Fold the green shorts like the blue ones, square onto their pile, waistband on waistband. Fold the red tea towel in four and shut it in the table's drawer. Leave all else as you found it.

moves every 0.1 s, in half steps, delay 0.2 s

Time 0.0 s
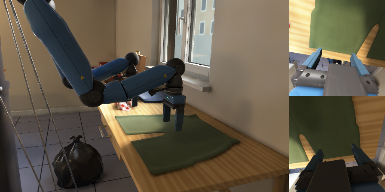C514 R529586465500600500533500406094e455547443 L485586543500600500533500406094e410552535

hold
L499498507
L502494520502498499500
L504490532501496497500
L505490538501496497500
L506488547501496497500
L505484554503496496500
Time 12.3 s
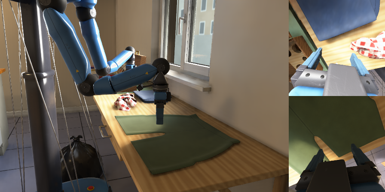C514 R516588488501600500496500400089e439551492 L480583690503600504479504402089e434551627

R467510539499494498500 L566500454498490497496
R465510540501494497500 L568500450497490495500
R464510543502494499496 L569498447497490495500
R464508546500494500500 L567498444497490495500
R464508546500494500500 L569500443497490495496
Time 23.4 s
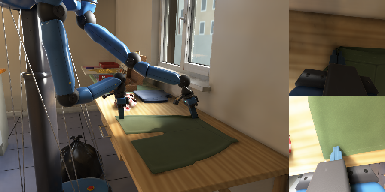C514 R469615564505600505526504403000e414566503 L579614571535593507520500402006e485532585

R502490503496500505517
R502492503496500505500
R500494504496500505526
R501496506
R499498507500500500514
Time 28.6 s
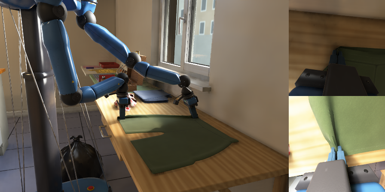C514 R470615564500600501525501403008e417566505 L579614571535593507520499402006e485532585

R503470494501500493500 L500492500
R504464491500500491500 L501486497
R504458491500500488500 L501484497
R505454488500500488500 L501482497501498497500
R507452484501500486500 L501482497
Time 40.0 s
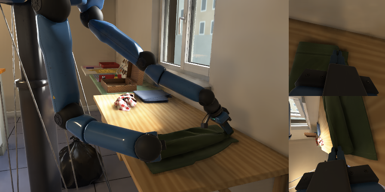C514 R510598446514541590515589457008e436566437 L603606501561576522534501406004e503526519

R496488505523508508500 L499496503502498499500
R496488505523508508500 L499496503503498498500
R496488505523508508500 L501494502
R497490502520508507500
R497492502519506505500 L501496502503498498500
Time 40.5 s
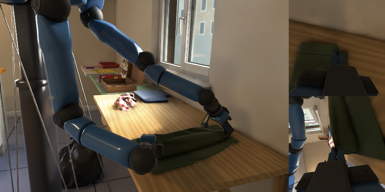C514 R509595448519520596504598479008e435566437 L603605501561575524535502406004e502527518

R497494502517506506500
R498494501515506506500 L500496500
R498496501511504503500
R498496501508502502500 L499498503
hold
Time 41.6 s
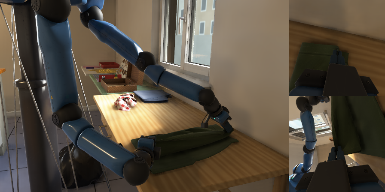C514 R509593448524505597498600496008e434566437 L603605501561575526535503407004e502527518

R505508472496506500500 L504504495497504495500
R507508471496506500500 L506504494495504496500
R505508472496506500500 L505502493495504496500
R504506475 L504502495498504497500
R503504480497504499500 L505502497498504497500
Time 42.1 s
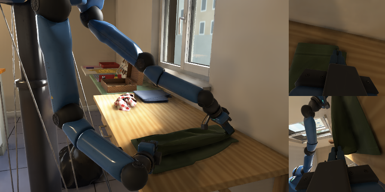C514 R511596441530507595497600493008e436566435 L604606499565574521532499405004e501528519

R502502487
hold
hold
R496500497
hold
hold
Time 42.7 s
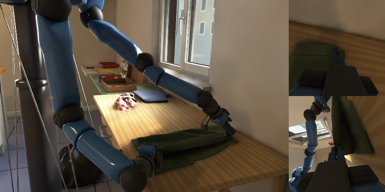C514 R511596439531508595497600492008e436566433 L604606498565573519530497405004e501528519

R498500497500500500525 L502498503501500497529
hold
hold
R496498497
hold
hold
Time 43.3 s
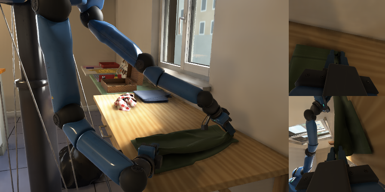C514 R511596438532508595497600493027e436566433 L605606499566573519530497405033e501529519

hold
R503500496498502501500 L501498497
R507500492498504501500 L501496493
R507500480498506501500 L499486487499498503500
R506498467497510502500 L496476481500498509500
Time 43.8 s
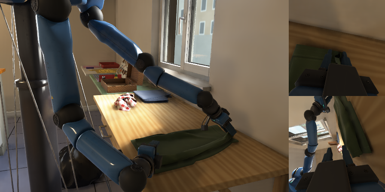C514 R511596438532509594496600492033e436566433 L605606498566572519530497405033e501528519

R501496453496514500500 L493462476499498514500
R499492445496514500500 L491454475497498520500
R500492454490508499500 L487454482497502520500
R505492472481500495500 L488462491499510514500
R507492484475492491500 L483472503500516512500
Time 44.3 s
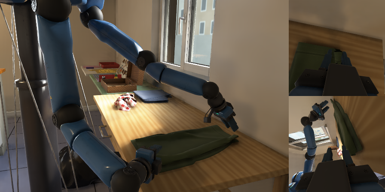C514 R512595426542513590495599489033e436565431 L603597493557580519532500405033e502525516

R509492491472490491500 L482472508499520510500
R511490491470488492500 L478472510499520510500
R513488490469488490500 L476472514501520511500
R516488491469488490500 L475474516501522511500
R518488495469488490500 L472476520500522512500
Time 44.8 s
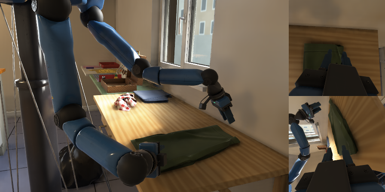C514 R515593422537532587504593464033e439565429 L598589494550586509516502401033e497535521

R519486496469488490500 L472478523500522512500
R519486496469490490500 L471478526500522512500
R520488498469490490500 L469482527500520512500
R521488500469488490500 L469486527500520512500
R522490499469488490500 L468488525500522512500
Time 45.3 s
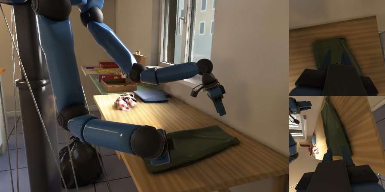C514 R520590421532554578518578439033e442564428 L590582499542591499494502400033e492542528

R522490502469488490503 L467490523500522512503
R520490503469488490500 L467492523501522511500
R520492503470488492509 L465494524505524509509
R520494503471486493500 L460498527507526505500
R519492505471484498507 L456498527512530500506
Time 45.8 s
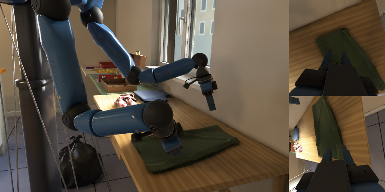C514 R526587421530572563533554423041e445564429 L581579506532595492473501404039e490546533

R518492508469484499500 L451498527513532499500
R519494510471484498506 L449498528513532499506
R521494513471484498500 L447498528512532498500
R524494514471484498506 L447498528512532498507
R522494515471482498500 L445498529513532499500
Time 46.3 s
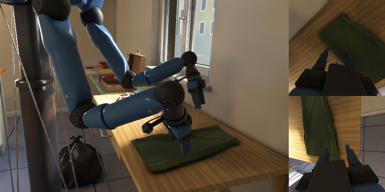C514 R532585423523587543547528417055e451562431 L567579514530595494444512418054e479554538

R522494515471482498505 L444500527513530499505
R523494517472486500500 L446500523512528500500
R521496518474488499504 L448498522511528499504
R519496517478488498500 L452500520511524499500
R518496515480488497503 L457500517509522500503
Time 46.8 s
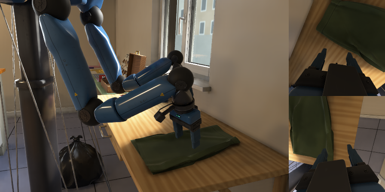C514 R538584427520595523559507420070e456561434 L553578521530595496425521437070e469559541

R517496514483490498500 L462500514507520501500
R514496513484490500500 L465500515507516501500
R513498511486492499500 L470500512506514499500
R510500510488494500500 L475500509504512500500
R506498506493496499500 L483500507503508501500
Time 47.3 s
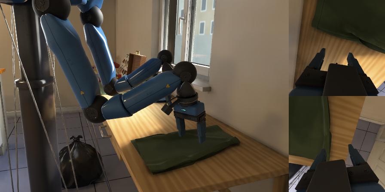C514 R543583432519598507568492427073e460560438 L542578526530595498414526456073e458563544

R501498502497498499503 L492500502501504502503
L499498498500500500500
L502498499
L500500500
hold
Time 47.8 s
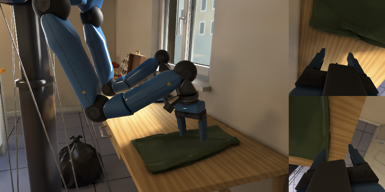C514 R543583432519598504569489428074e460560439 L539578526530595498413527459074e456564545

hold
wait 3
L501500497
hold
hold
hold
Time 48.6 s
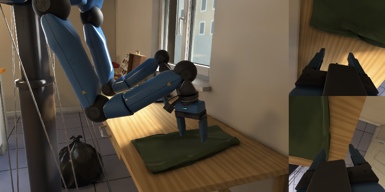C514 R543583432519598504569490428076e460560439 L540578526530595498413526459076e456564545

R502500503500496500500 L500502496
R504500507498490501500 L499504489501502502500
R503500510497486504500 L499506487500502504500
R503500510497484504503 L500508484500500504503
R505502513497482504500 L501512481500502504500
R504506516497480504505 L501514477500502504505
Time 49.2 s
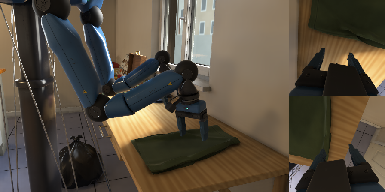C514 R544583434518598505574490433076e461559439 L540579524528596498412525460076e457564544

R505506518497476504500 L500516475501502506500
R507508521496472505505 L500516475501502506500
R508510523496470505500 L500520472499502507500
R508514523496470505500 L500522472499504507505
R508516523496470505500 L499522473501504506500
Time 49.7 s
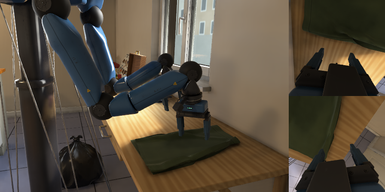C514 R546585439512599505588491453083e465558441 L540584517523597498410520462081e459563542

R507518526496470505505 L499522473501502506500
R507520526496470505500 L500522475500502509500
R507520526496470505500 L499524478500504509505
R507522526496470505500 L499524478501504506500
R508524527496468505505 L499524478501502506500
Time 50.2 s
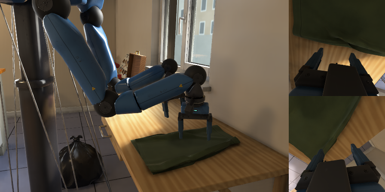C514 R548590446506600503598495481088e469556444 L540591510515599499408514464091e462562539

R508526527496470505500 L500524479499502507500
R507526526496470505500 L500526479499502507503
R508530527497470504500 L498532476500502509500
R510534531499472503500 L498536471500502509500
R509540529500474500500 L499540473500502509500
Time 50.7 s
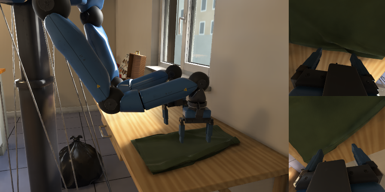C514 R550598453501600500599499510093e472554447 L540598504508600499406508467094e465560536

R508542523500478500500 L499542478500502509500
R503542514500484500500 L498540488501502506500
R501540506499490498500 L498538497
R498538501 L500536500
R500530500 L498530501
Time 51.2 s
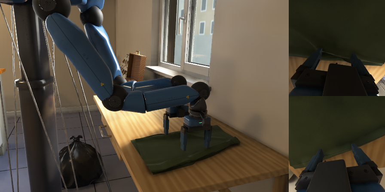C514 R552608459499600500596501530093e473553449 L539608498501600500405501468094e468559534

R500518500 L498518501
hold
L500502500501500502500
hold
hold
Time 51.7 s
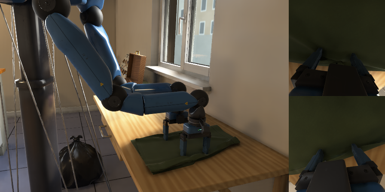C514 R552614459500600500595500531093e473553449 L539614498501600500405501468094e468559534

R500504500 L500504500
R500506500501500502493 L500506500500500500493
R500506500
L500506500
R500506500500500500504
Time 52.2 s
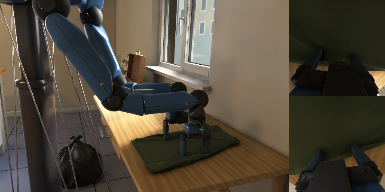C514 R552615459500600500595500531093e473553449 L539615498500600500405500469094e468559534

hold
R499506498
R499506498501500502494 L500506500500500500493
hold
hold
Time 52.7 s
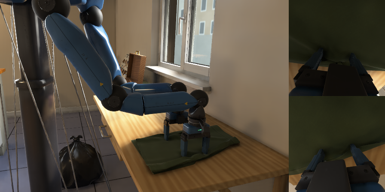C514 R552615459501600500595499532087e473553449 L539615498500600500405500469087e468559534

hold
R499506498498500501493 L500506500500500500494
hold
hold
R500506500501500502494 L500506500500500500493
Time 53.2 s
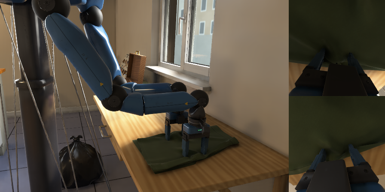C514 R552615459501600500595500532074e473553449 L539615498501600500405501469075e468559534

hold
hold
R497506499500500500493 L501506502501500502494
hold
L500506500500500500500
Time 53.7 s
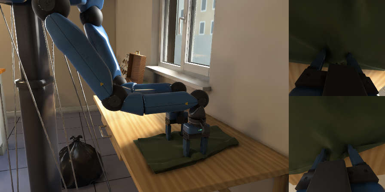C514 R553615459500600500595500532069e473553449 L539615498501600500405501469068e468559534

hold
hold
R499506498499502503494 L501506502500500500493
hold
hold
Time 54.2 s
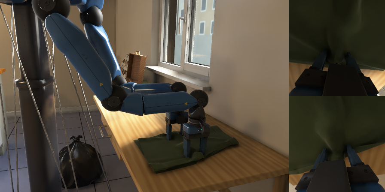C514 R552615459501600500595499532062e473553449 L539615498500600500405500469062e468559534

hold
R500506500500500500493 L500506500500500500494
hold
hold
hold
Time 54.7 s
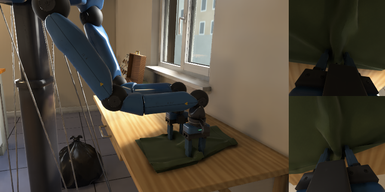C514 R553615459501600500595499532049e473553449 L539615498501600500405501469050e468559534

R499506498501500502494 L498506501501500502493
hold
L501506502
hold
R497506499498500501493 L500506500500500500494
hold
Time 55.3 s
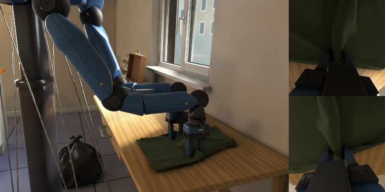C514 R553615459501600500595499532044e473553449 L539615498500600500405500469043e468559534

hold
hold
R500506500501500502493 L498506501500500500493
hold
L501506502
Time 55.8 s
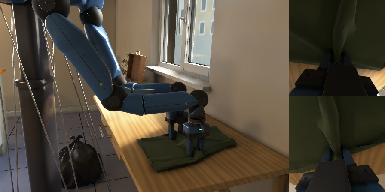C514 R553615459501600500595499532030e473553449 L539615498501600500405501469031e468559534

hold
R499506498501500502494 L500506500501500502493
hold
hold
hold
R497508499498502501493 L499506503500500500493
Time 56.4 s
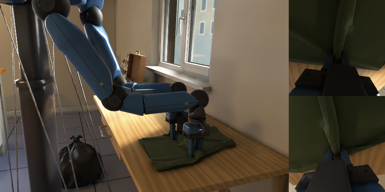C514 R553614459500600500595499532025e473553449 L539615498500600500405500469025e468559534

hold
R497508499501500502500
hold
R499508498501500502492 L500506500501500502492
hold
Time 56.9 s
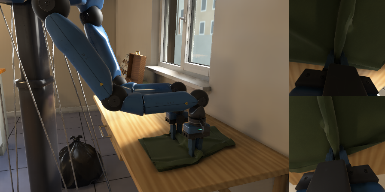C514 R553614459501600500595499532020e473553449 L539615498501600499405501469020e468559534

R497510499
hold
R497510499499500503492 L499506503500500500492
R497510499499500503492 L499506503500500500492
R497512499501500502494 L498508501501500502493
R497512499501500502494 L498508501501500502493
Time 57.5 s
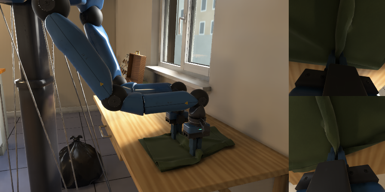C514 R553614459501600500595499532011e473553449 L539614498501600499405501469014e468559534

R496512497501502502494 L498508501501500502493
hold
R496512497499500503495
R496512497499500503495
R497512499499500503495
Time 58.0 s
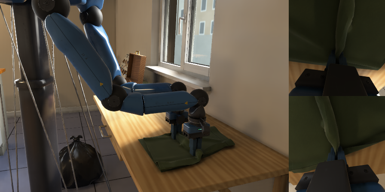C514 R553614459501600500595499532010e473553449 L539614498501600500405501469013e468559534

hold
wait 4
R496506497 L499502503
R496500497 L499496503
R496494497 L499490503500498500495
R498486497 L498482501500498500495
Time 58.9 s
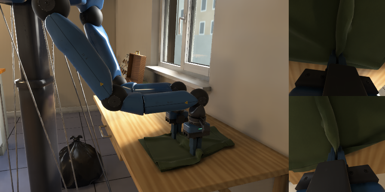C514 R553613459501600500595499532009e473553449 L539614498500600500405500469010e468559534

R499478498 L498474501500500500495
R499470498 L498470501
R499468498 L499470503
R499468498 L501470502
R501468497 L501468502
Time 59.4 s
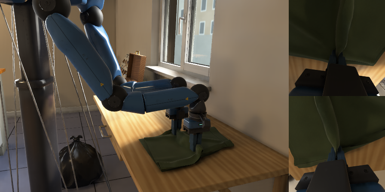C514 R552608459500600500595500532009e473553449 L539608498501600500405501469009e468559534

R501468497 L498468501
R501466497 L498468501
R501468497 L498470501501500502500
R501470497 L501472502
R499476498 L499476503
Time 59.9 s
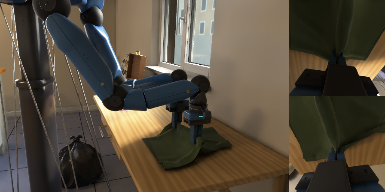C514 R552600459500600500595500532009e474553449 L539600498501600500405501469009e469558533

R499480498 L498482501
R499484498 L498486501
hold
hold
hold
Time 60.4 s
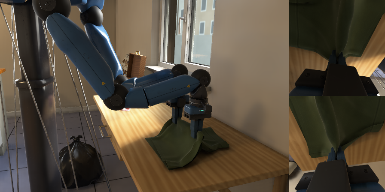C514 R552595459500600500595500532009e475552449 L539595498500600500405500469009e470557533

hold
R501488497e500490500 L498490501e500492500
R501472497e500474500 L498474501e500476500
R499458498e500462500 L498460501e500462500
R499452498e500458500 L498452501e500458500
R499454498e500458500 L498454501e500458500
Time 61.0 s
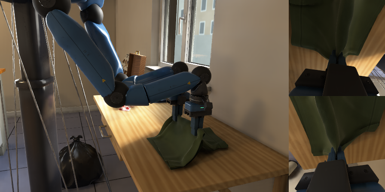C514 R553591459500600500595500532009e475550449 L539591498500600500405500469009e470555533

R501464497e499460498 L501464502e498460501
R501480497e499476498 L501482502e498476501
hold
hold
hold
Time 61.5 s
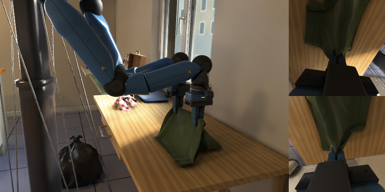C514 R552582459500600500595500532009e475539449 L539582498500600500405500469009e470545533

hold
R499496498
R499492498501500497500 L498494501501500497500
R499490498502500495500 L498490501
R499488498502502495500 L498488501502500495500
R499486498502502495500 L498486501503500494500
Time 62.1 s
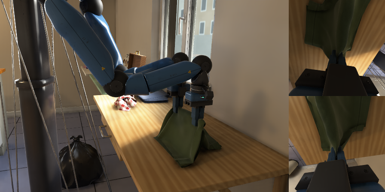C514 R552582459501600501595499532009e474540449 L539582498501600500405501469009e470545533

R501482497501500493500 L498484501503500494500
R501482497502500492500 L500484500502498492500
R501480497502500492500 L501482502502498492500
R501478497502500492500 L499480503502500492500
R501476497503502489500 L499478503504500491500
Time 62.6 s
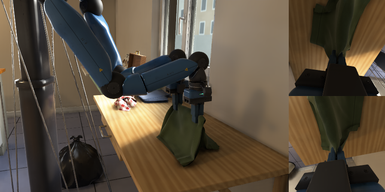C514 R553578459507600503595492532009e472542449 L539578498508600502405508468009e468546532

R501474497503502489500 L501476502505500488500
R501472497505500488500 L501472502505500488500
R502470499504500486500 L501470502505500488500
R502468499504500486500 L502470503504500486500
R503464498504500486500 L502468503504498486500
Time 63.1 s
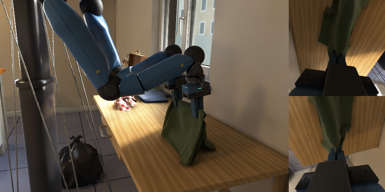C514 R553572459516599506593483531009e469543448 L540572498516599505406517469009e467546532

R503462498505502484500 L504464503506498485500
R504460500505502484500 L504462503506500485500
R504458500505504484500 L505458504505502484500
R505454502505506484500 L507456508505504484500
R505450504503506485500 L510452510506506485500
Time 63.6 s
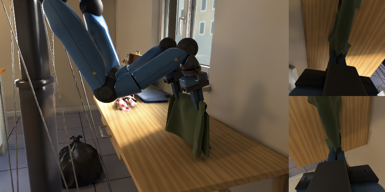C514 R554563460529595510590469530009e466545447 L541563499529595509410530470009e465547531

R506448506503506485500 L514450513506506485500
R508450507505506484500 L515452515505506484500
R509452509505506484500 L518454515505506484500
R510456510505506484500 L519458517505504484500
R509462511503506485500 L520462519506504485500
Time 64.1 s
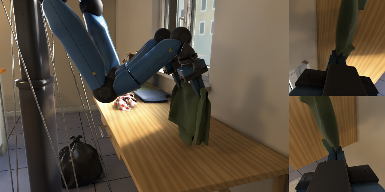C514 R556550462544589512586455524008e466545448 L544550501544589511414545476009e466546530

R509470511502510487500 L520472519504508486500
R509478511501512490500 L520478519503510489500
R508482514502514492500 L520482519502512492500
R508482514501514493500 L521484521501514493500
R509484516499514494500 L522486522500514496500
